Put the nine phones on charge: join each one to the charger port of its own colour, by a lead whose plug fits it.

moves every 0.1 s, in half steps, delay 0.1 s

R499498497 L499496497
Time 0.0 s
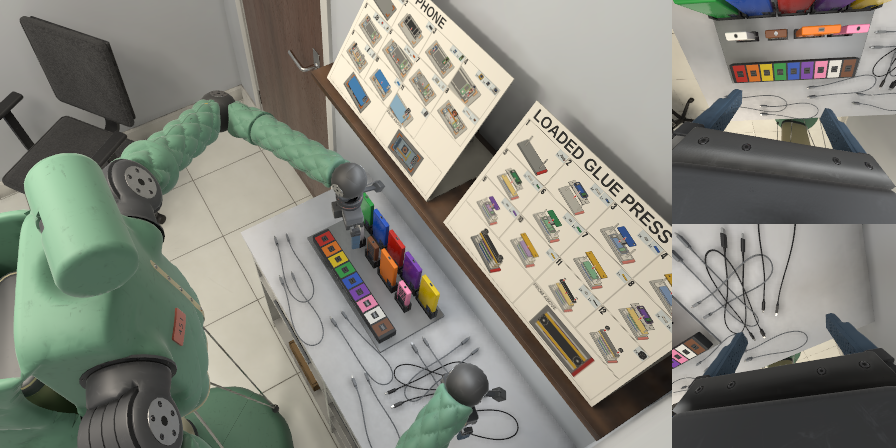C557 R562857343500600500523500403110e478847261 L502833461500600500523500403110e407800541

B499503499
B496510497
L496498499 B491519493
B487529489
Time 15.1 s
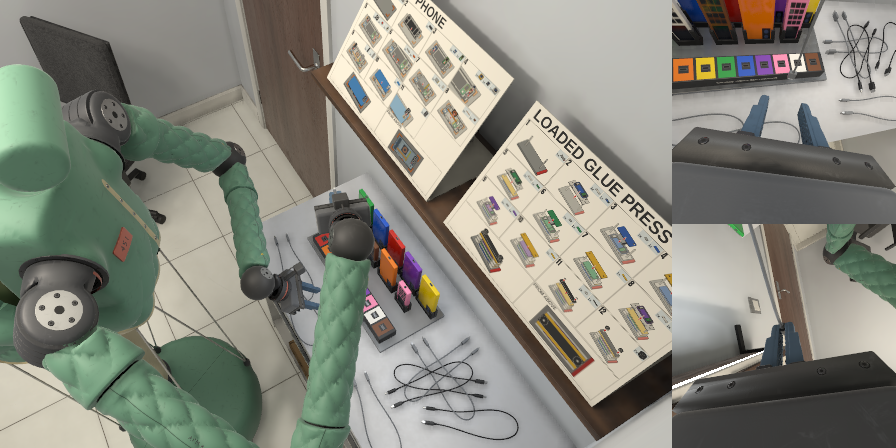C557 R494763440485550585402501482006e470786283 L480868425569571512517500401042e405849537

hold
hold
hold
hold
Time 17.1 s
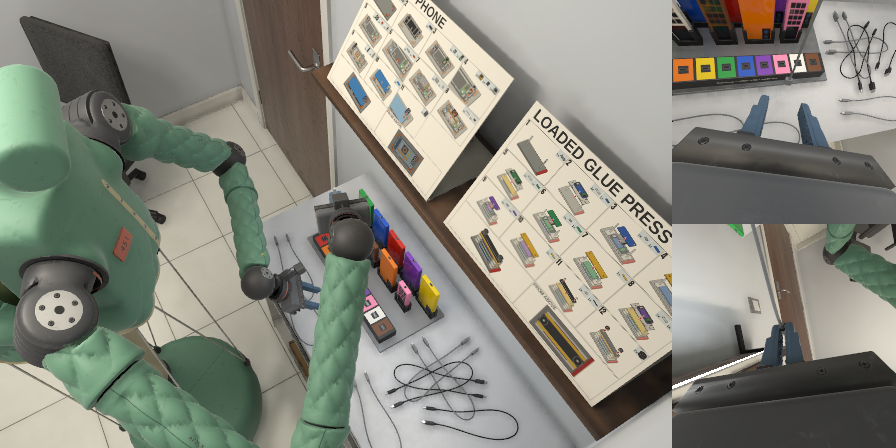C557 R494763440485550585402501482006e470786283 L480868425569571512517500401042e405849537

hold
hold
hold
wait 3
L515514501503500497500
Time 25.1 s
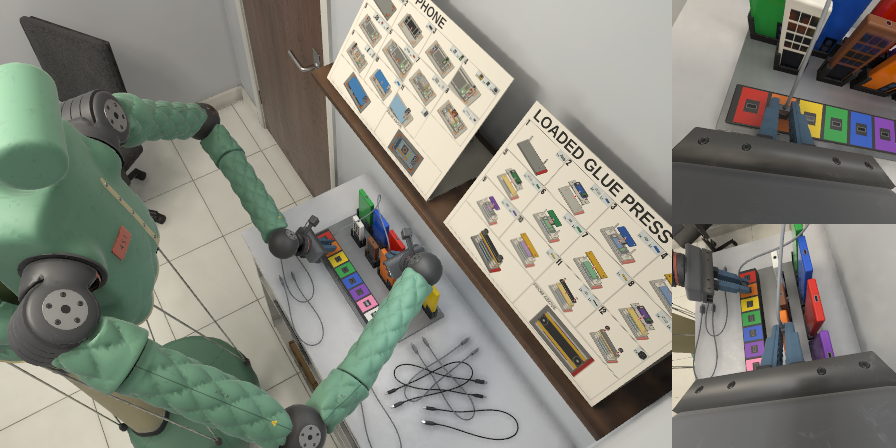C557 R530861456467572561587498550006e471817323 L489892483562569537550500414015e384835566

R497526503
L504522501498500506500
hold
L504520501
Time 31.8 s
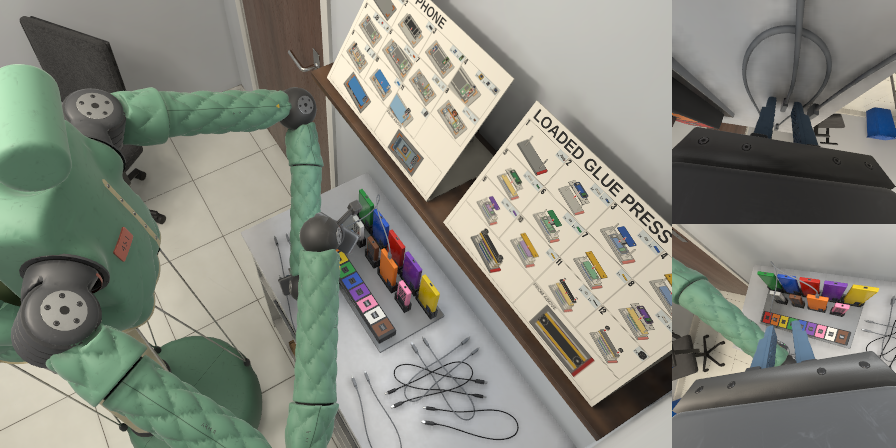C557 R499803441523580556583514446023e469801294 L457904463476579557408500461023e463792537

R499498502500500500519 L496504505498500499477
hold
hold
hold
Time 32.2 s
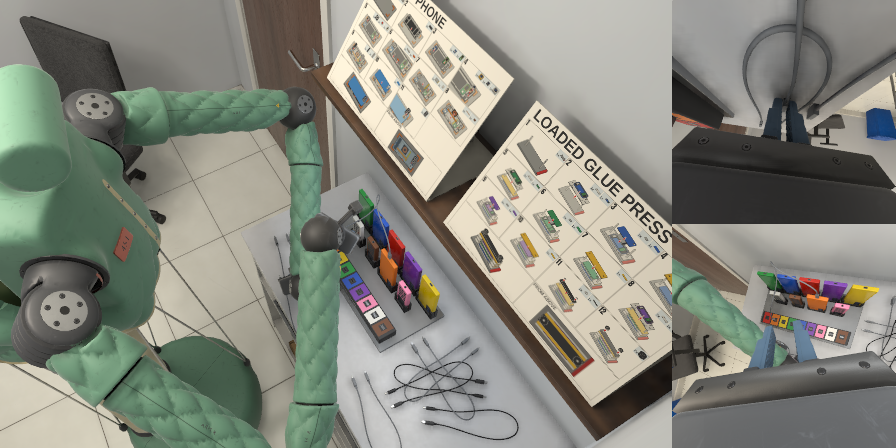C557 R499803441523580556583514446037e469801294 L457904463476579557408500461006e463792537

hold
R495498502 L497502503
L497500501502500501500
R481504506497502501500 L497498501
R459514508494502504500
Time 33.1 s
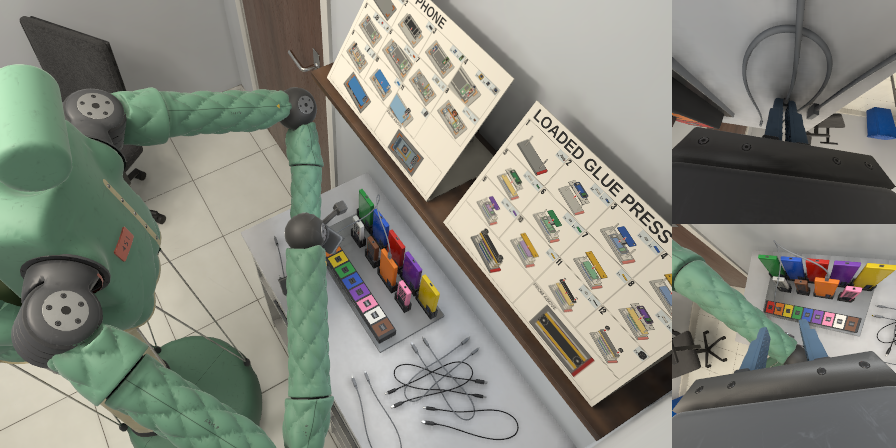C557 R486809443520584550580515442042e469805298 L457904463476578557408500461006e463792537

R379568514478514519500 L498496499
R377572513479514516500e492548555 L498492499e507494494
R384572512485512511500e482552547 L498480499e507486498
R389576511489512506500e472558541 L498462499e507480505
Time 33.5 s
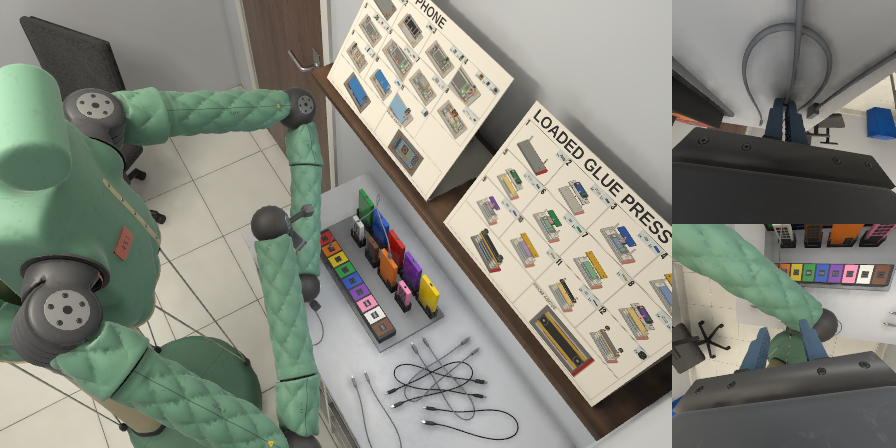C557 R462824446513593534571515432042e469815310 L456904463476578557408500461006e463792537

R392582513494510498500e459564529 L498440499e506470513
R398586515502506488500e451564518 L500418500e506458519
R418590518512500475500e445556494 L499398508496500499500e501442537
R442592523523494462500e441546469 L497384520491502496500e490426560
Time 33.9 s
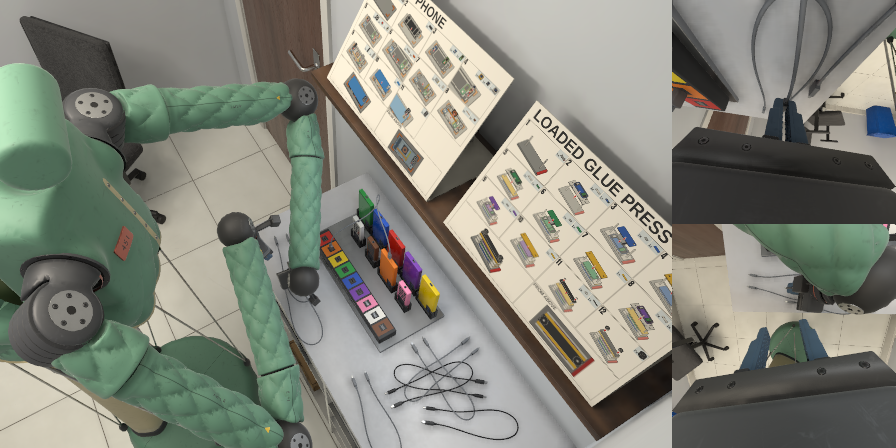C557 R440841449516594530567512426042e461828318 L457893463476579557408500461006e464785540

R479592533529486451500e449528453 L496376539487502495500e472416584
R517588545533478448500e463514452 L492380555484502496500e453416600
R536572546526480461500e479504464 L488384566481502499500e433414614
R534554539515488478500e494500489 L486388572476502502500e416416620
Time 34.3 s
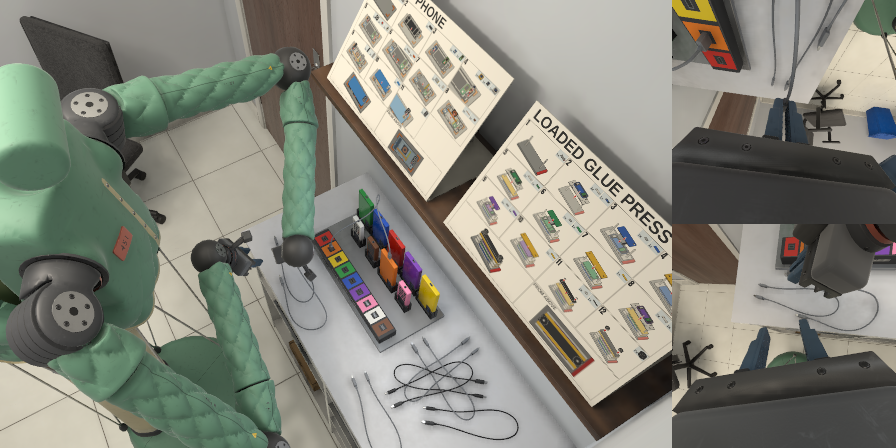C557 R434860456540578548575503434042e450836312 L456869470480584550407500463006e459769556

R525530524 L480388569474500505500
R513514511 L474390563475496510500
L469380548479490516500
L465376530488484519500e429442558
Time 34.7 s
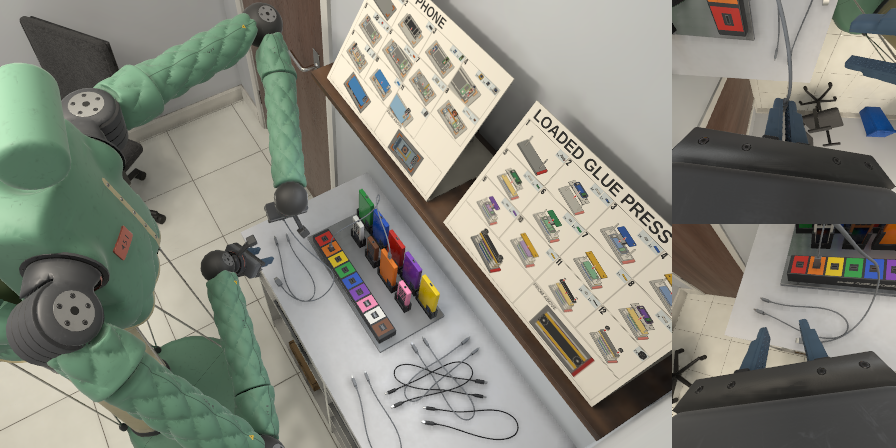C557 R439868462544571555578500438042e449837311 L452846485477591534407490464006e438753581

L465368512499478519500e461438530
L468364499511472517500
L473364492518470513500
L476364489524470509500e514438490
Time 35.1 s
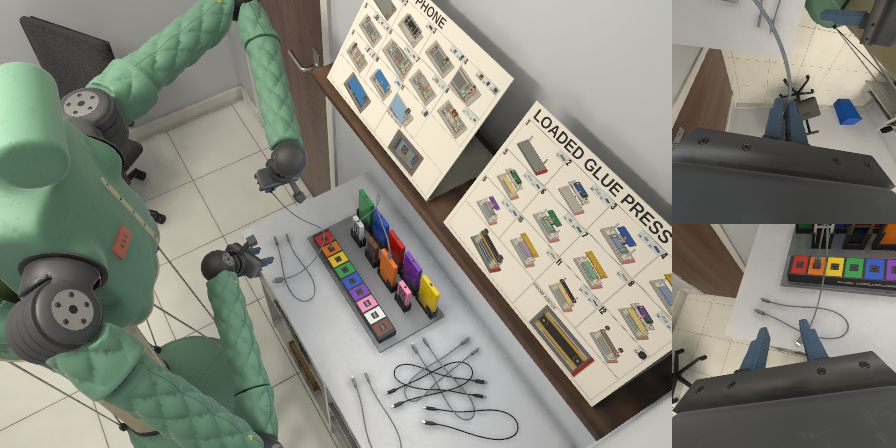C557 R439868462544571555578500438042e449836310 L445820489463589526415479451006e427740590

L478362490526472504500e520430482
L481362488528474500500e521428478
L482364485527476497500e519426477
L484366479525478497500e519420473
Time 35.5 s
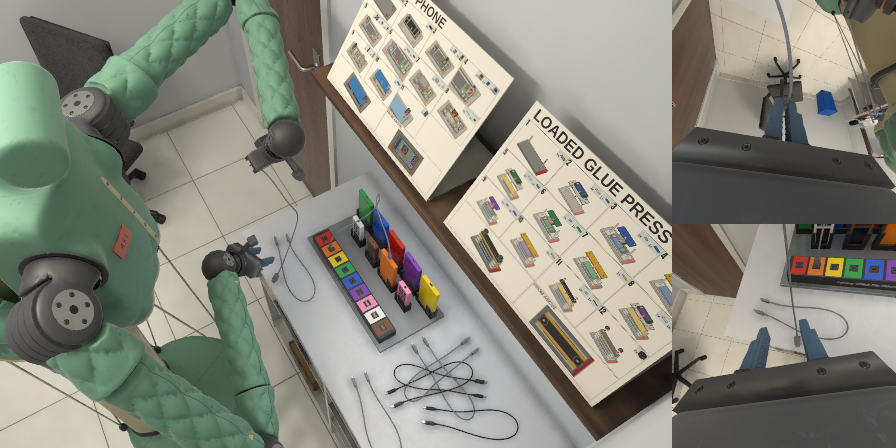C557 R440868462544571555578500438042e449836311 L441792488454583532428487432006e429726588

L489386479520482497500e515418472
L493416478514488497500e511420472
L496448483509492499500e507434477
R498498499 L497476490e504458484
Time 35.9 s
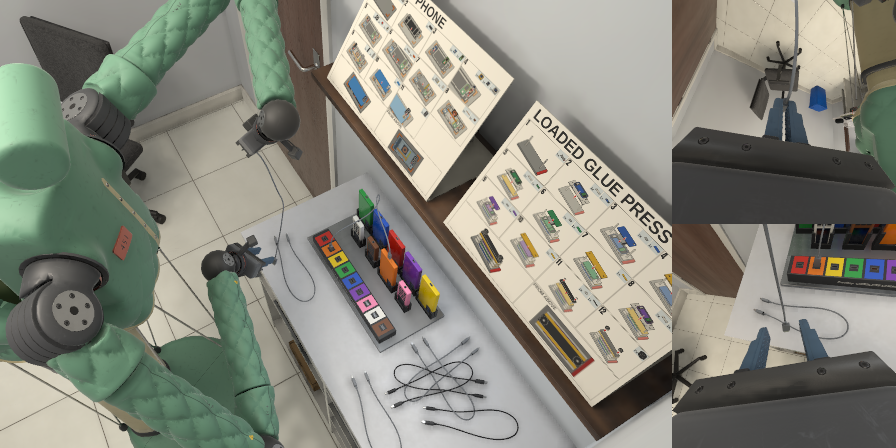C557 R440868462544571555578500438042e449837311 L439770484452579538436498423006e431709583

Le501480492
hold
hold
hold
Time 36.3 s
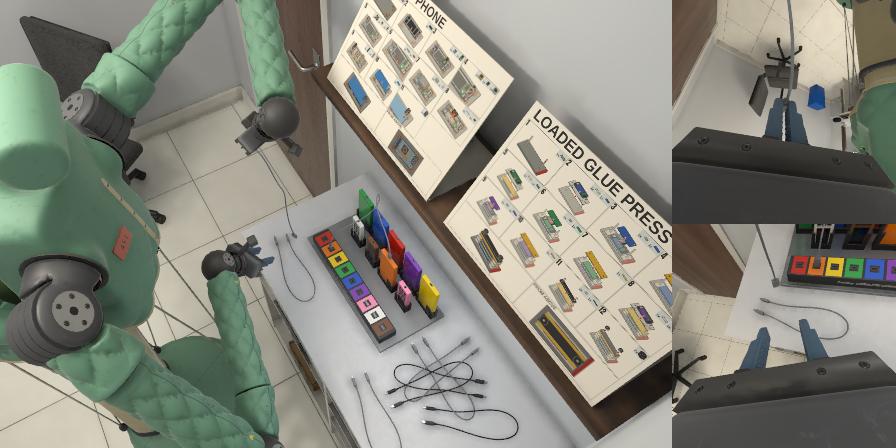C557 R440868462544571555578500438042e449837311 L439767484451579538438499422006e430702581

hold
hold
L496496494
R498498495 L497496492
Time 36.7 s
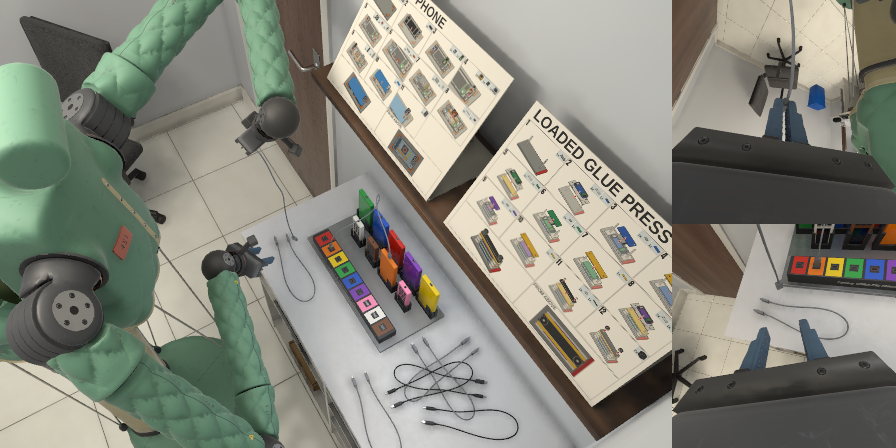C557 R440868462544571555578500438042e449836311 L439767484451579538438499422006e430702581

hold
R500498496
hold
hold
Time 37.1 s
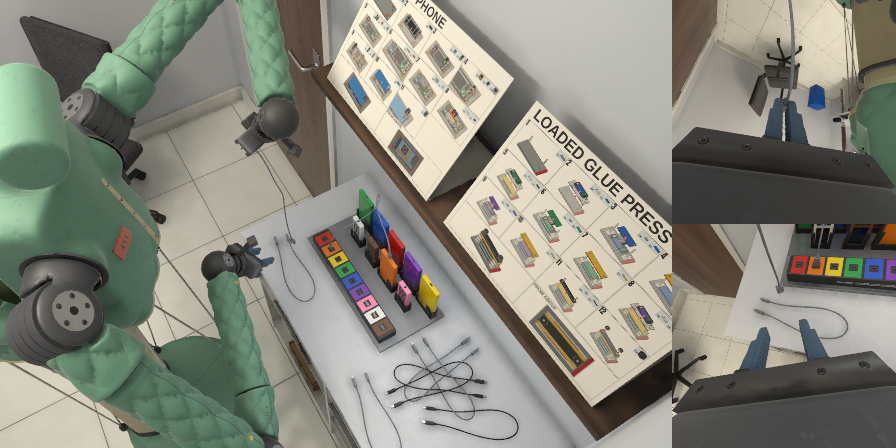C557 R440868461544571555578500438042e449836311 L439767483452579538438499422006e431702580

hold
hold
hold
hold
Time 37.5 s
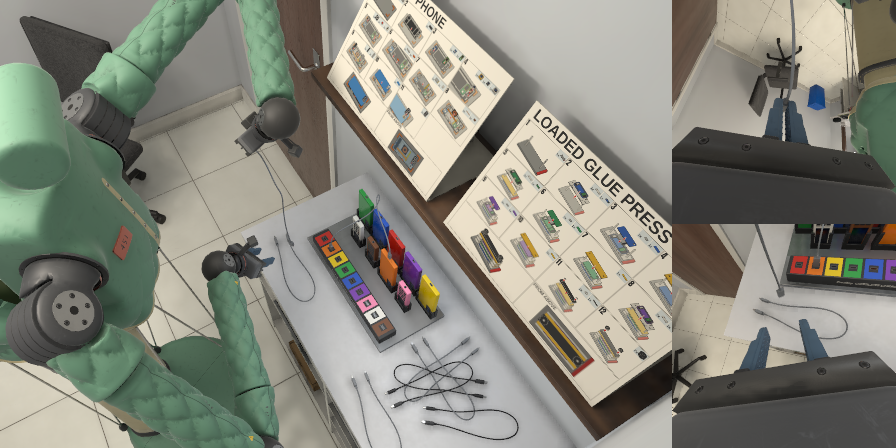C557 R440868461544571555578500438042e449836310 L439767483451579538438499422006e431702580

hold
hold
hold
hold
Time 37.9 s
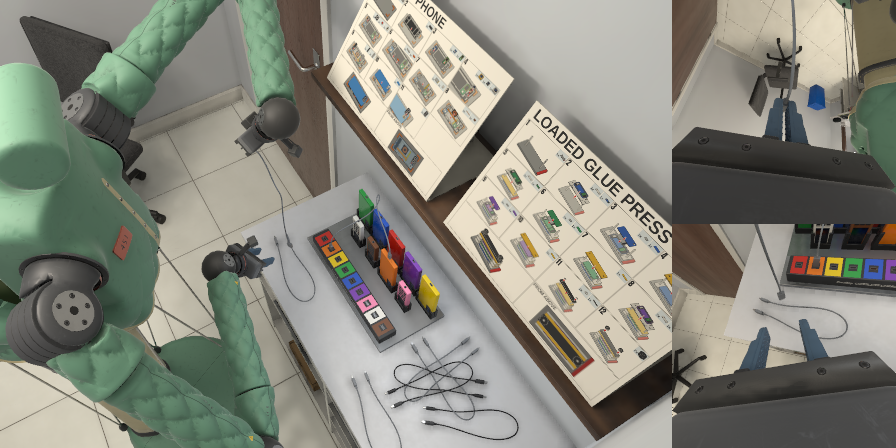C557 R440868461544571555578500438042e449836310 L439767483452579538438499422006e431702580

hold
hold
hold
hold
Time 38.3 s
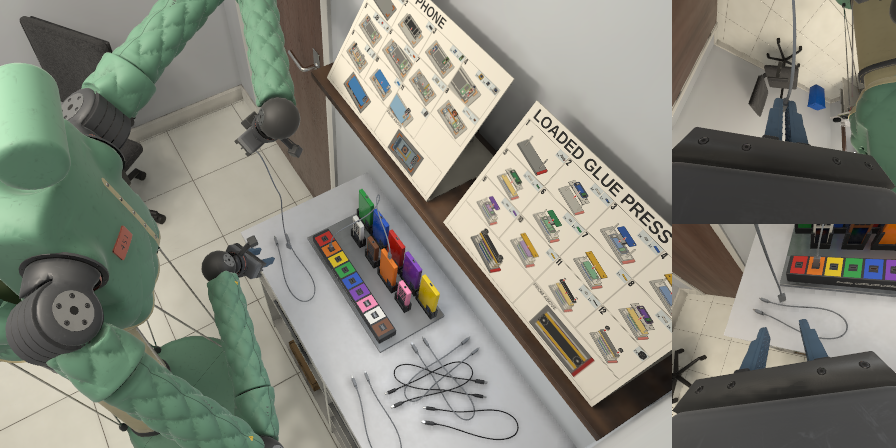C557 R440868461544571555578500438042e449836310 L439767483452579538438499422006e431702580

hold
hold
hold
hold
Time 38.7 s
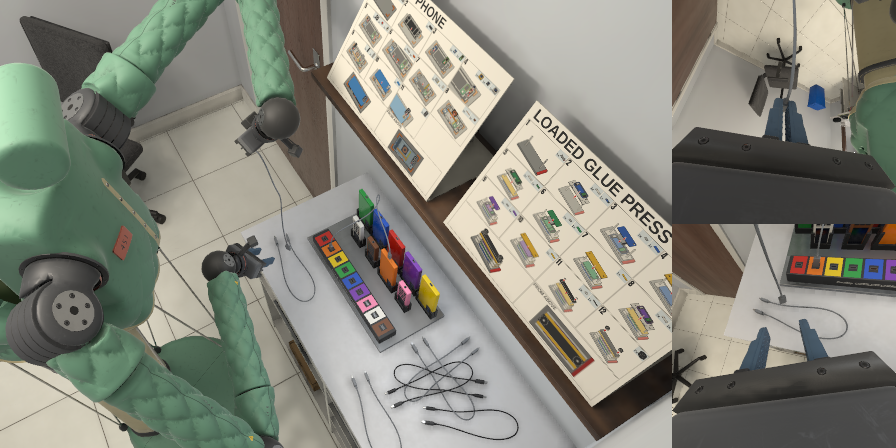C557 R440868461544571555578500438042e449836310 L439767483452579538438499422006e431702580

hold
hold
hold
hold
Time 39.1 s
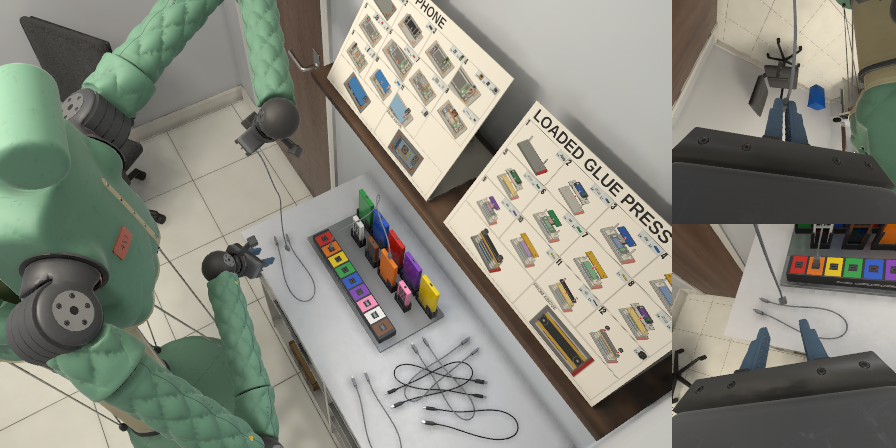C557 R440868461544571555578500438042e449836310 L439767483452579538438499422006e431702580

hold
hold
hold
hold
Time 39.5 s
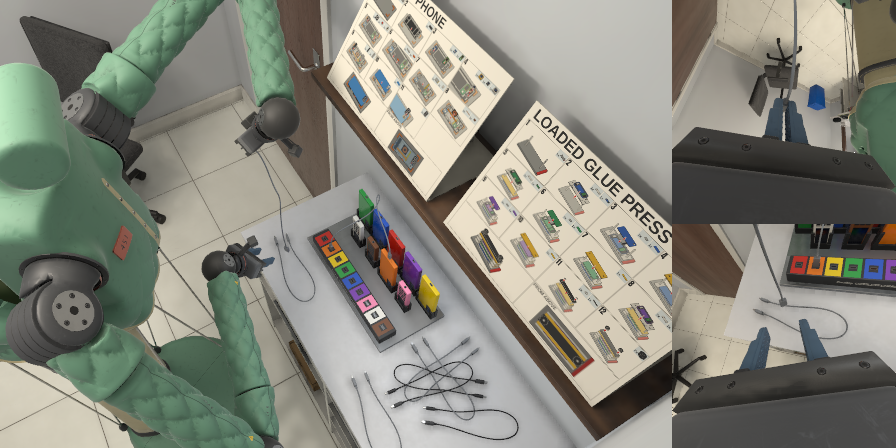C557 R440868461544571555578500438042e449836310 L439767483452579538438499422006e431702580

hold
hold
hold
hold
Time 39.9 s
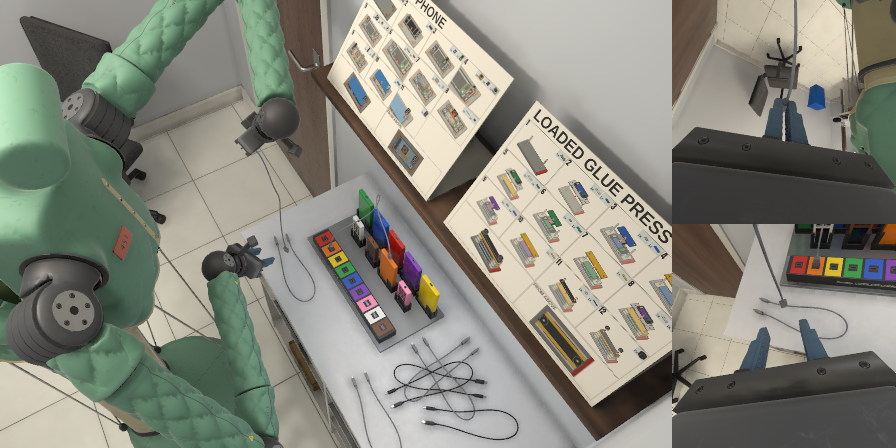C557 R440868461544571555578500438042e449836310 L439767483452579538438499422006e431702580

hold
hold
hold
hold
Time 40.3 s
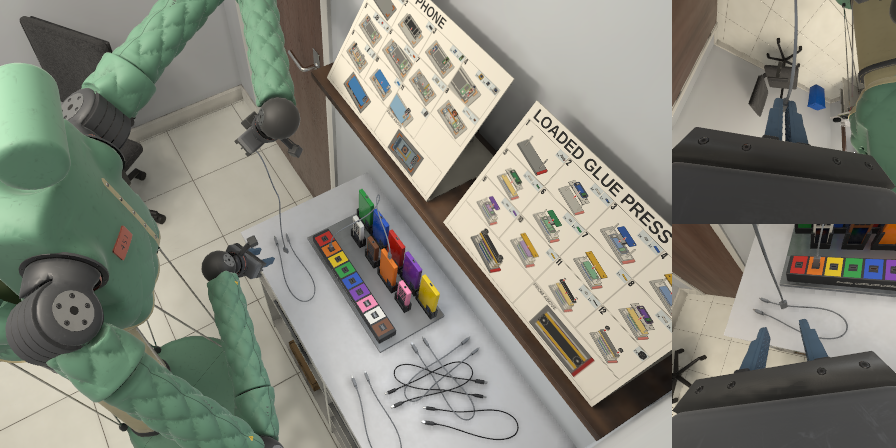C557 R440868461544571555578500438042e449836310 L439767483452579538438499422006e431702580

hold
hold
hold
hold
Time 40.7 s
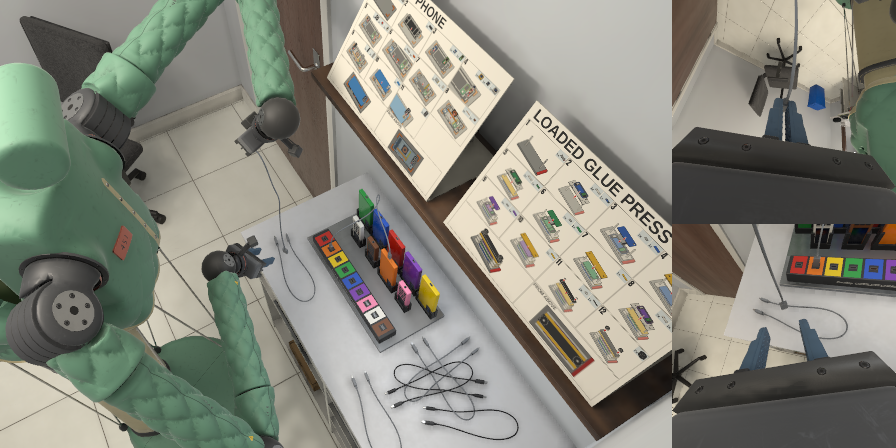C557 R440868461544571555578500438042e449836310 L439767483452579538438499422006e431702580

R511516511505492498500
R527536525510484495500
R536546535513480494500e517482496
R534546539512482496500e519484505
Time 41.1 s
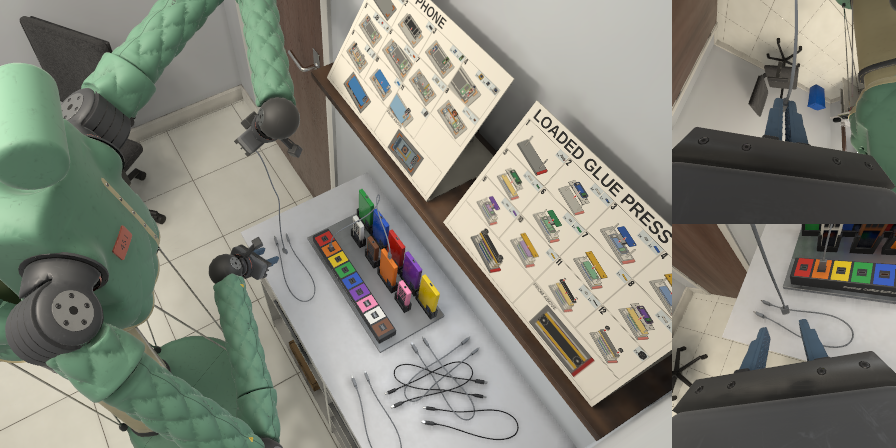C557 R443873465541567561582501443042e449836309 L439767483452579538438499422006e431702580

R532544540510486497500
R527544540
R523538536
R516528532
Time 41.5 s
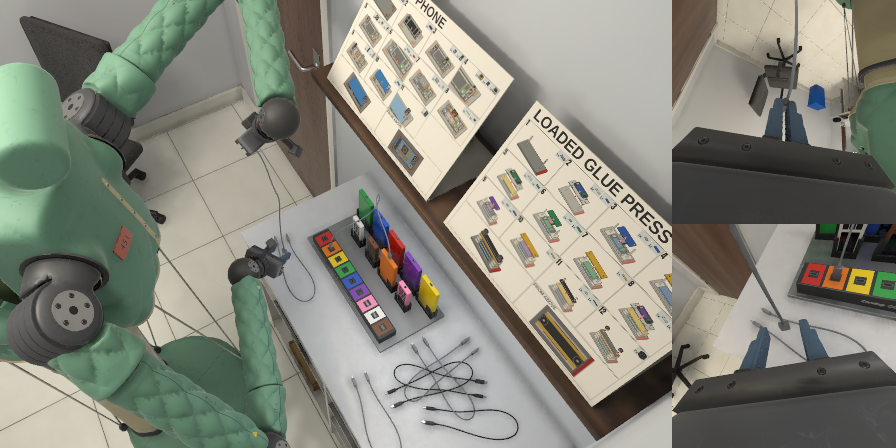C557 R450883474537563568587503450042e451835312 L439767483451579538438499422006e431702581

R511516517
hold
hold
hold
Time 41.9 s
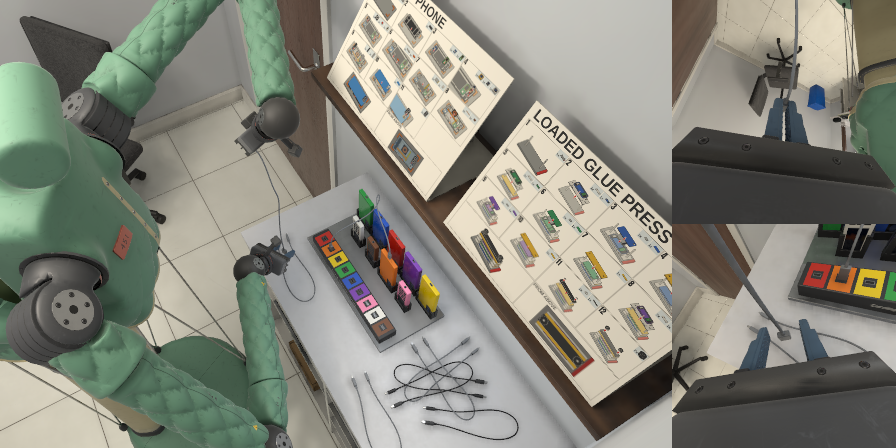C557 R452886477537563568586503450042e451837317 L439767483452579538438499422006e431702580

R499498497500498500460
R498498499500498500460
R498498499500500500460
R496496499500500500479
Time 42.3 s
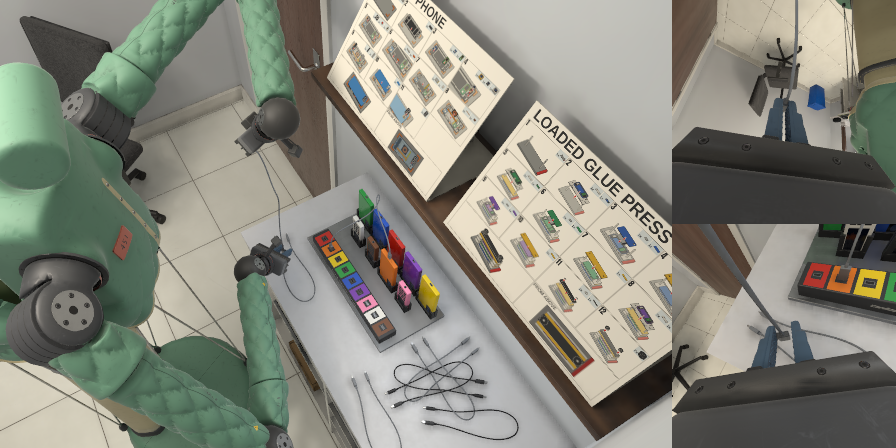C557 R452886477537564568587503451015e452836316 L439767483452579538438499422006e431702580

hold
hold
R499496497 L498500495
R501484496e514488503 L506510496495500496500e497502503
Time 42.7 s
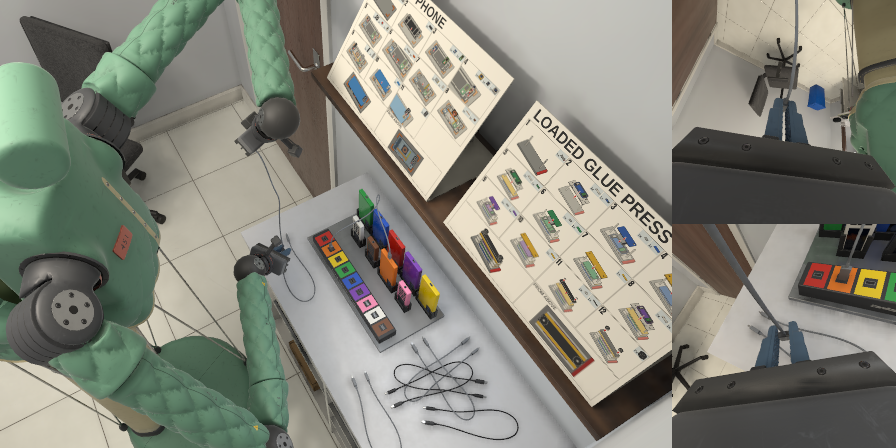C557 R452886477537564568587503451015e452836316 L439767483452579538438499422006e431702580

R504464495500502500500e520482499 L515526499488498493500e489514513
R510430491502504501500e530470494 L528556504477496487500e472544534
R518402486502506501500e538460491 L540586507465496478500e455574551
R528382483502506501500e545450489 L547604511456498470500e433588564
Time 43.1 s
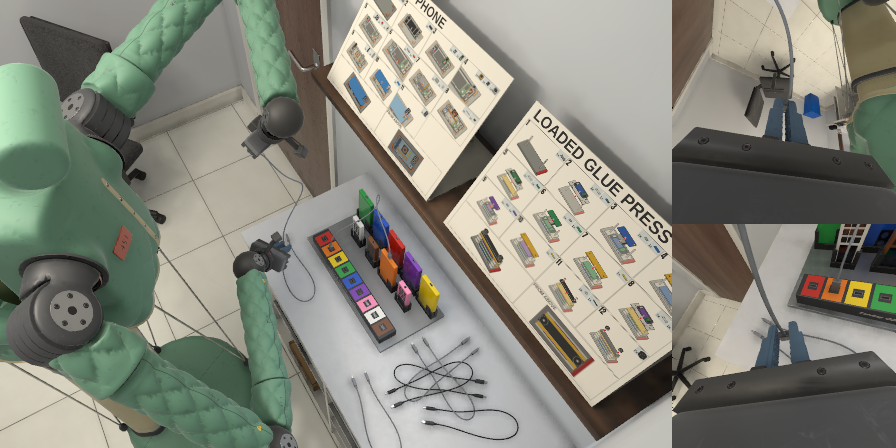C557 R454876476538563568586504449015e454833316 L443776484456585528439495421006e428705584

R533372481502508501500e547446490 L549612512452498463500e414594570
R540368479499512502500e547444494 L550612515450500457500e397592568
R545372477497516501500e549442500 L554608516452504452500e388586562
R555376474497520501500e549440506 L561600521455506449500e386578553
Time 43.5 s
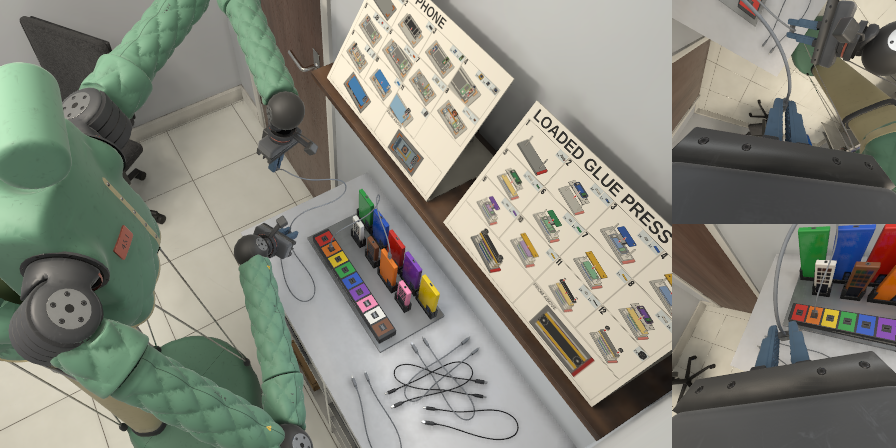C557 R462850472542564565582504443015e463823314 L454799487480598496436484425006e411723597

R566388474496522500500e547442511 L570592524457508449500e392570542
R590412472491530501500e543450521 L582582531461512451500e407556531
R607442472489536502500e537458527 L595576536464514450500e426546521
R605508478489536502500e515490523 L603568539467514453500e455536511
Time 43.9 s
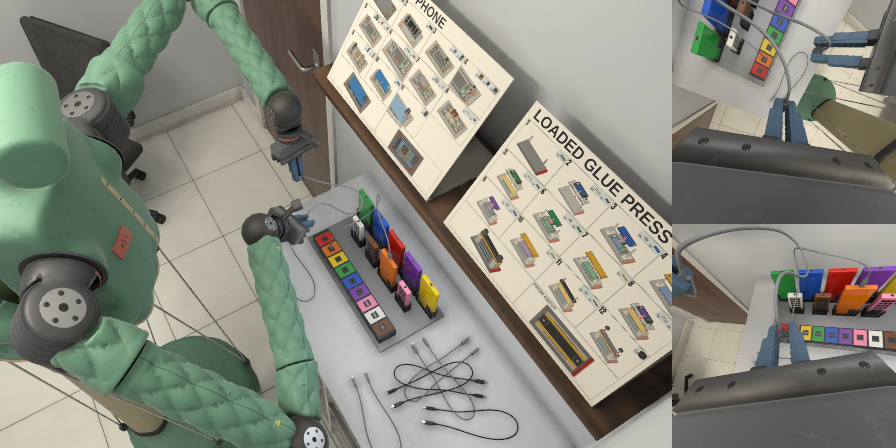C557 R478830467552567553570502429015e472812315 L470818493512594468426487434006e389737606

R592566484492530499500e492520516 L607560541471514459500e486528503
R567608487496522499500e474542507 L609554539472514466500e514524497
R549624491500516500500e466550504 L614552539473512468500e535526492
R528630494502510501500e464552505 L610552538476510474500
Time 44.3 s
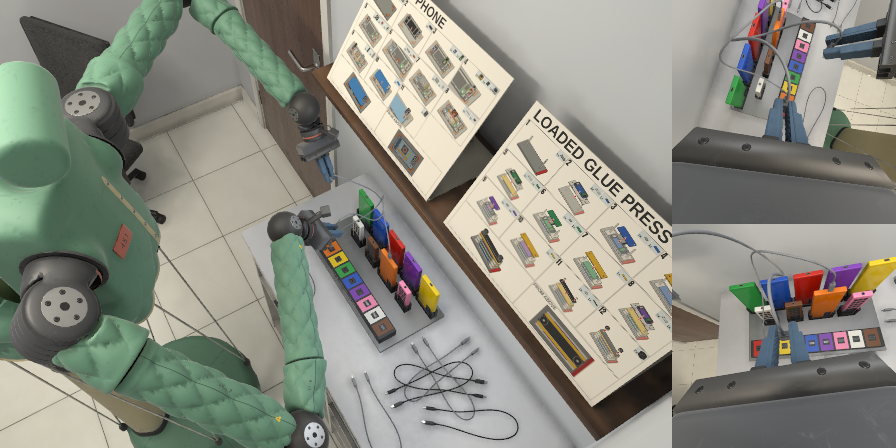C557 R495844465560570539555499417015e472813318 L492831502531579447417495444006e383743607

R517628496502506501500e465550508 L602556535479510477500
R508628497502504501500e464548510 L587566529481508482500
R503618497502504501500e465546512 L568576519484506485500
R499604497e471540515 L543576510488504491500
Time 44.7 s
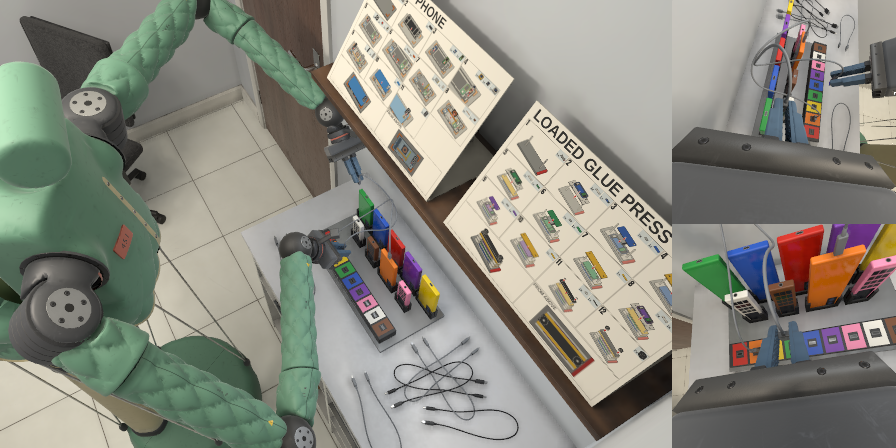C557 R500871464561570537551500414015e465823318 L511845510537566435413499450006e392751605

R499580497e480528514 L518562503493502495500
R497556497 L503544497
R497532497 L498526495
R495514496 L498510495
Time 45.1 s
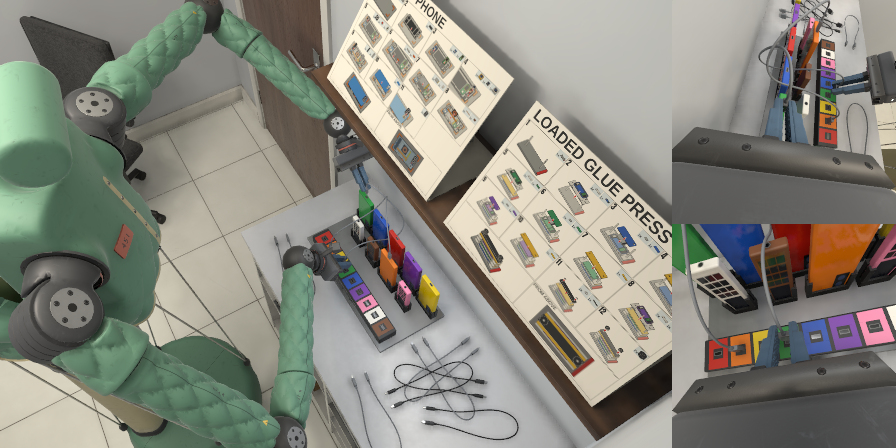C557 R500886464562570536550500414015e459830319 L516857511538562431413500451006e396761602

hold
hold
hold
hold
hold
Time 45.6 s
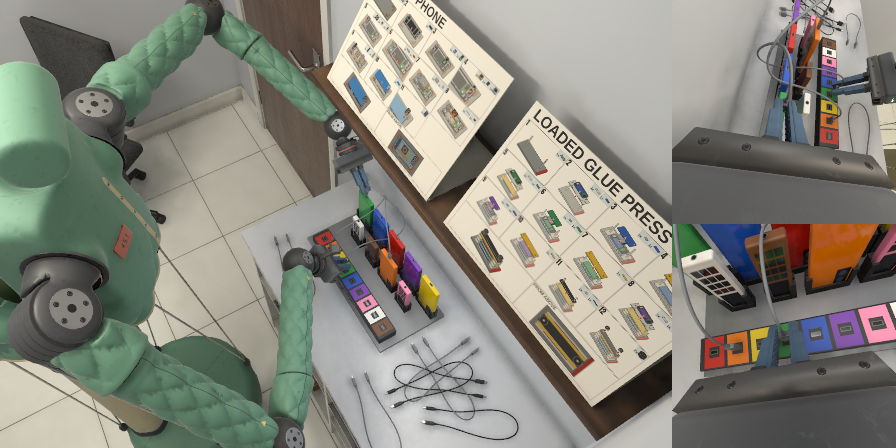C557 R500888464562570536550500414015e458831319 L516859511538562431413500451006e397762602

R498496499
L498494499
R498496499
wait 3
R501500498501502498500 L497500497501498498500
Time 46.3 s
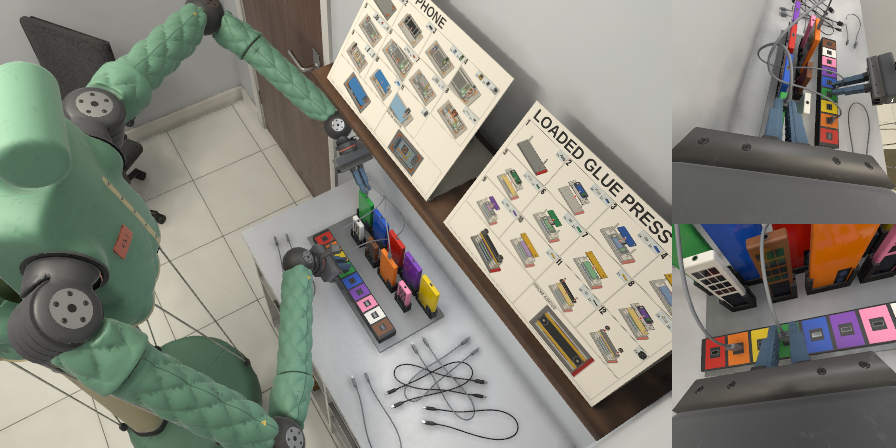C557 R500888464562570536550500414015e458831319 L516858511538562431413500451006e397762602

R501504498500504496500 L497506497
R499504497 L497508497
R499504497 L497504497
R499504497 L497502497
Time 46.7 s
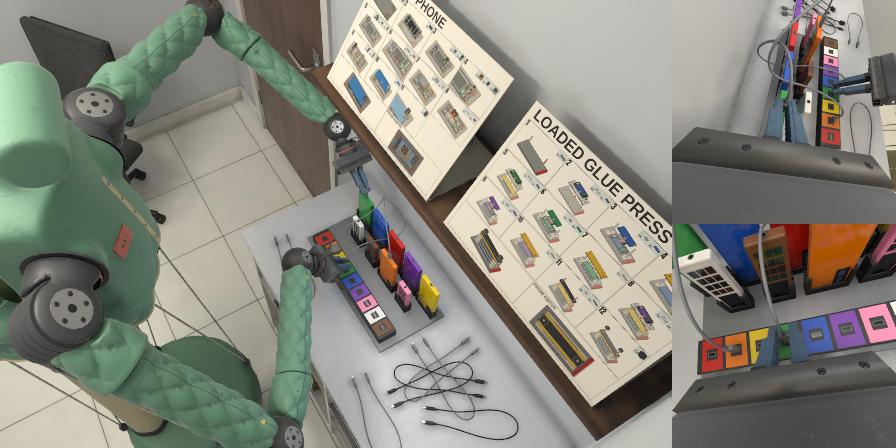C557 R500889464564569535549499413015e457832320 L515860511539562432413501451006e397763601

R499506497 L499504497502500501500
R496504499 L499506497
R498504499 L497506497
R498504499
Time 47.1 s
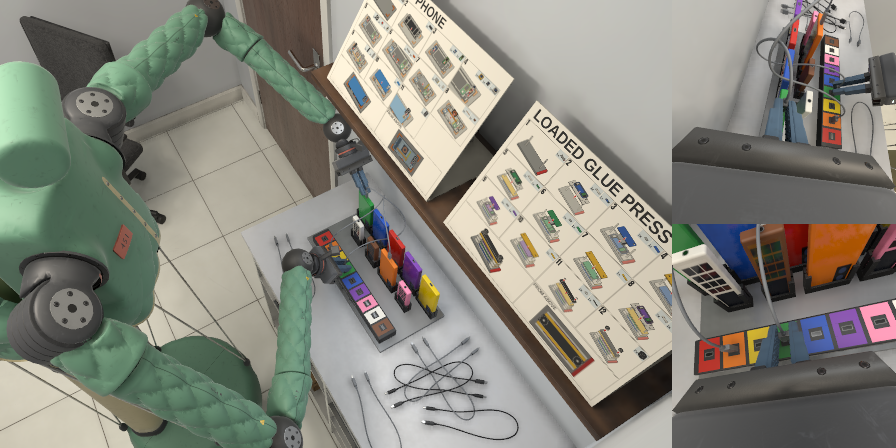C557 R500890464564569535549499413015e457833320 L515861511539562432413501451006e397764601

L498504499
hold
hold
R501510498 L499510497
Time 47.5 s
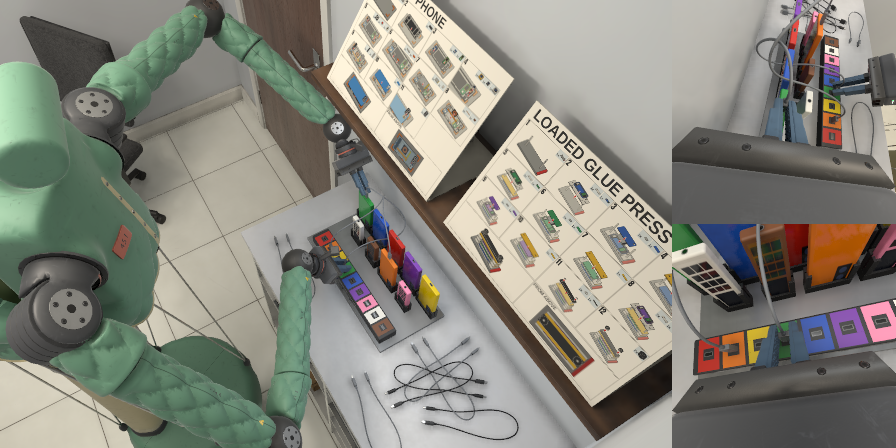C557 R500890464564569535549499413015e457833320 L516861511539562432413501451006e397764601

R502520501499500502500e506500511 L500516496503500503500
R504524501499500504500 L500520496507500505500
R506522502 L500524494
R506522502 L500520494506500502500
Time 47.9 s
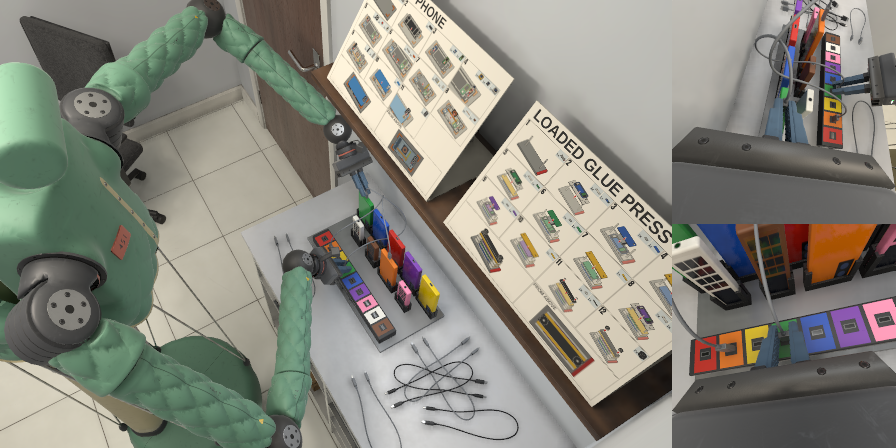C557 R500892464563569535549499413015e457833321 L516862510539563433413501451006e399764601

hold
hold
R504520501 L499518497
R502510501 L499510497501500503500
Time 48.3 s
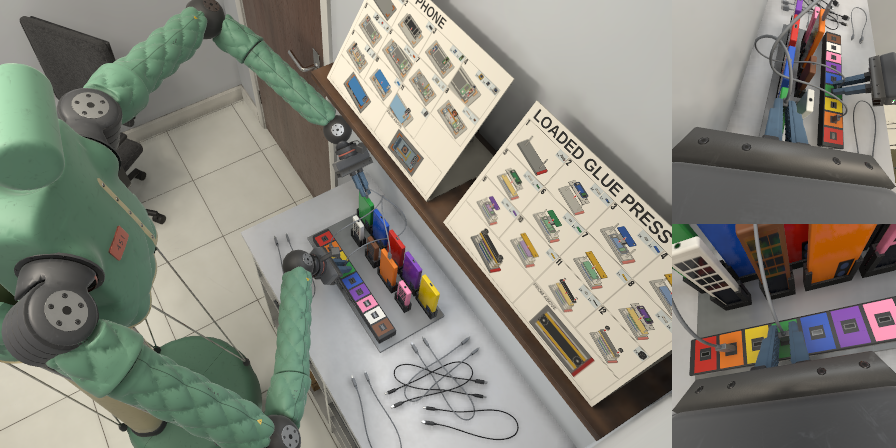C557 R500892464563569535549499413015e457833321 L516862510539563433413501451006e399765600

R498502499501500498500 L496500499498500499500
R498498499 L496498499
hold
hold
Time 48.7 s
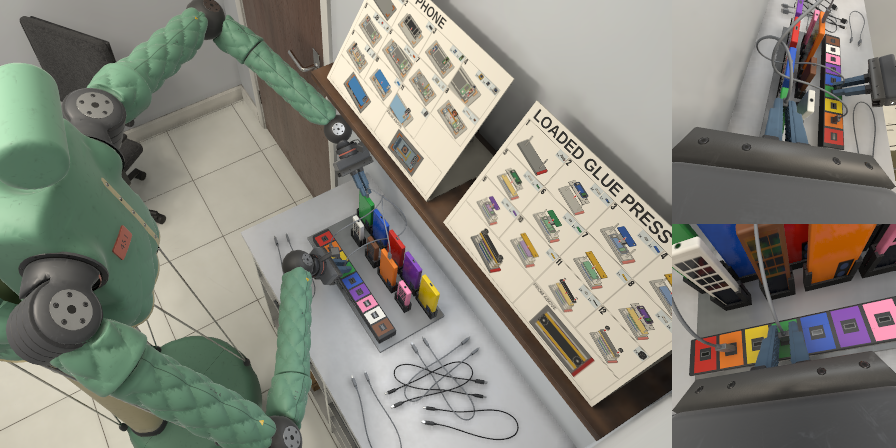C557 R500892464563569535549499413015e457834321 L516862511539562432413501451006e398766601

R499498497501500498510 L493498495502500501517
R501498498500500500508
hold
R498498499
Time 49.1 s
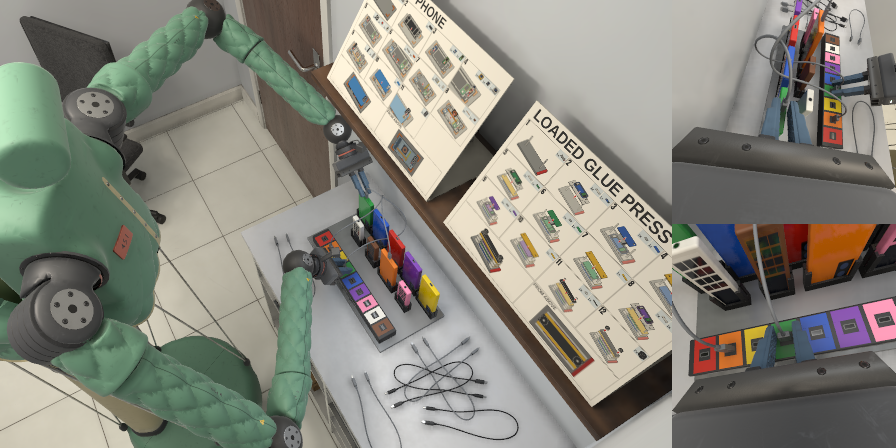C557 R500892464563569535549499413023e457833321 L515863511539562432413501451022e398765601

R494496498 L498494499
R491490495 L496488505
R486482491501500498500 L493482512499498497500
R473470486e504490491 L486470525
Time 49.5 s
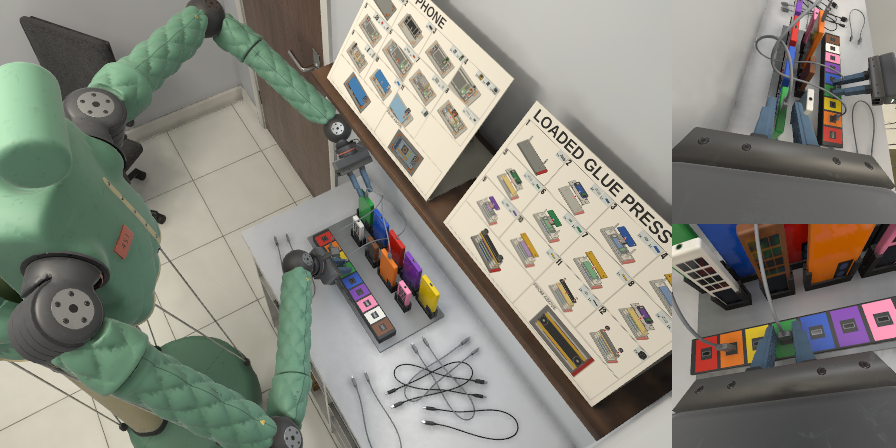C557 R500891464563569535549499413023e457833320 L515862512539562432413501451023e397764601

R461456479 L478460536500500500500
R451440473 L470444551
R440432466501500503500e497490469 L463434552500498500500e452464520
R430418458509502510500e494486455 L466408534503490503500
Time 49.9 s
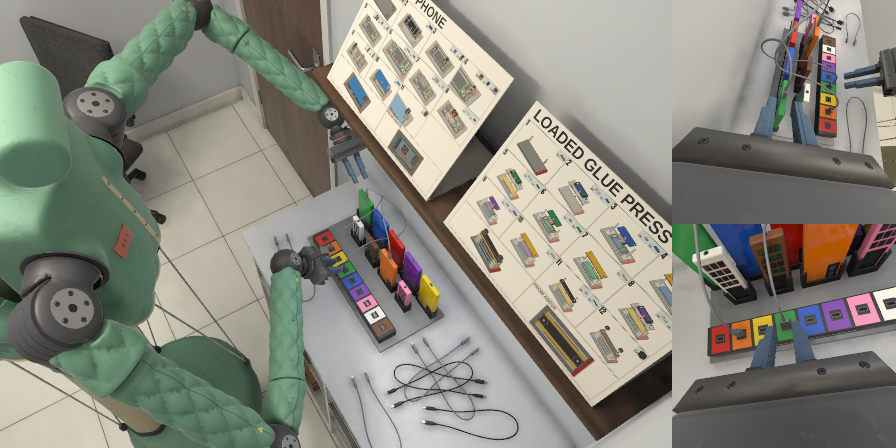C557 R491881460564569535549499413023e456832315 L511853520540562432413501450023e389760604

R425412450517506517500e486484441 L473390505503480508500
R432418442524508526500e477486431 L482392468505476510500
R449434442527512532500e473486430 L490416441505478510500
R466450438529514537500 L497432424503478510500
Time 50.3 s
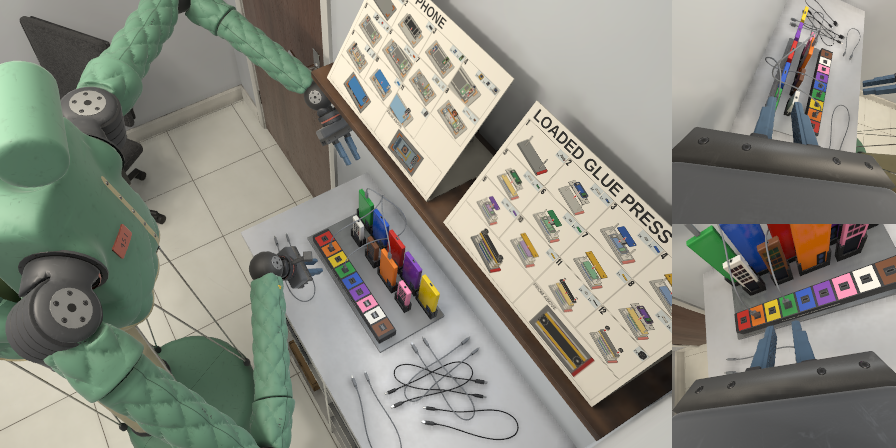C557 R477865449555573541544517412023e452829302 L506833519545566440421498439023e378748608

R484464434529518543500 L497444418502478511500
R497478428527522547500 L493454407502478511500
R513488421526526549500e463464417 L492462398502476511500e561514485
R523500412526530550500e463456413 L489470389502476511500e575526477
